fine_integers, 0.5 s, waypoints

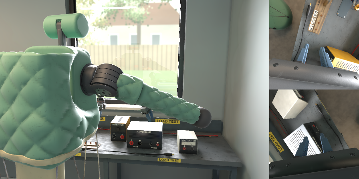R 698 -247 287, 31 -23 -92, -94 9 -33, 35. L 639 172 267, 2 9 -100, 92 39 5, 34. Base. Camera -759 -744 762, 91 39 -16, 40 -92 0
69802,-24687,28705,-19771,22619,-5845,3499,63936,17163,26708,-17126,-25842,-1348,3384,0,0,0

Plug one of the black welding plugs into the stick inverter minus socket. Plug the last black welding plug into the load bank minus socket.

71301,-34429,12531,-24530,20342,-7570,3499,55690,24461,12229,-16624,-23029,-5340,3384,-1,-1,-1
